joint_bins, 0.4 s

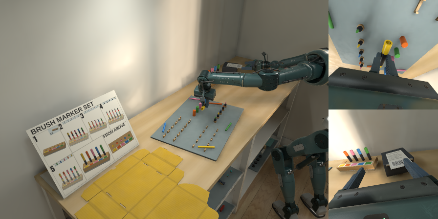R joints 78 -10 -112 43 -54 -14 -28, 661 209 109, 67 72 -18, 74 -68 0, 110. L joints 92 102 -102 57 113 -81 -91, 250 716 83, 23 -21 -95, 69 72 1, 16. Torso joints 354. Base. Camera -837 1265 795, 82 -23 -53, -27 -96 0

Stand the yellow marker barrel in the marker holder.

128 128 128 128 128 128 128 255 122 109 147 148 84 115 126 0 128 128 128 128
